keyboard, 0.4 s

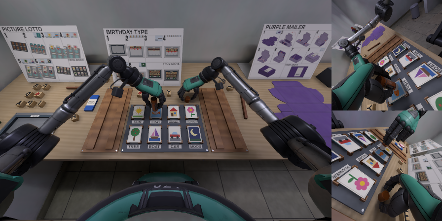R 122 469 411, -1 100 1, -100 -1 -1, 38, tips 15 21 124, 23 74 125, 6 74 125, -10 40 66, -21 39 60. L -51 396 305, 0 100 -1, -100 0 -1, 18, tips 16 -31 124, 24 -65 125, 7 -63 125, -10 -43 55, -22 -42 50. Base. Head 0 48. Camera 493, 0 82 57, 100 0 0

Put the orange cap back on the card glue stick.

R> f6 z2 L> x15
